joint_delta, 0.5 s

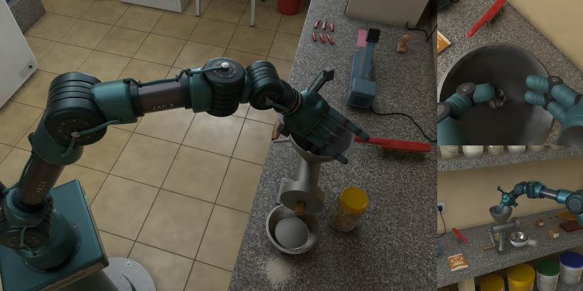R joints 17 28 68 -1 36 70, 776 -232 1199, 70 -21 -68, -5 -97 25, 36, tips 0 -28 128, 35 102 130, 12 26 131, -12 26 130, -35 100 132. Camera 282 -603 1867, 28 53 -80, 89 -46 0

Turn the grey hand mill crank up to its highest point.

R482475495528522474520t500488509i500500501m500511508r500512508l500504497
